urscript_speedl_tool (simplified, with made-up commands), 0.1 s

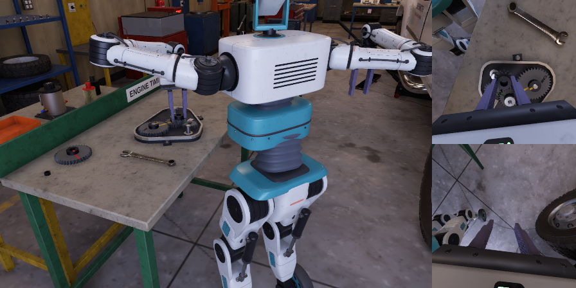R 630 466 1340, 0 100 0, 98 0 19, 60. L -158 504 1188, -1 100 1, -97 -1 -23, 39. Base. Camera 605, -1 47 88, 100 1 0

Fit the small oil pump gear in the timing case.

right: speedl(in_tool([0.000, 0.000, 0.000, 0.00, 0.00, 0.00]), a=5)
right: rq_move(135)
left: speedl(in_tool([0.020, -0.092, 0.003, -0.01, 0.04, 0.37]), a=5)
left: rq_move(253)
set_base([0.000, 0.000, 0.00])
